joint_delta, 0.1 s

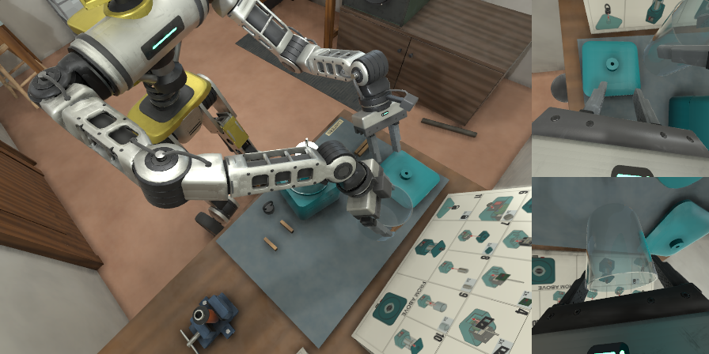R joints 87 7 -105 56 -107 45 40, 664 2 97, 56 21 -80, -35 94 0, 100. L joints 39 16 -22 86 -148 82 -6, 601 146 86, 51 -27 -82, -48 -88 0, 47. Torso joints 398. Base. Camera 648 -292 707, -37 32 -87, 81 57 -14

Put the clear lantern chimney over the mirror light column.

R509504503509503508500495 L500500500500500500500500 B500500500
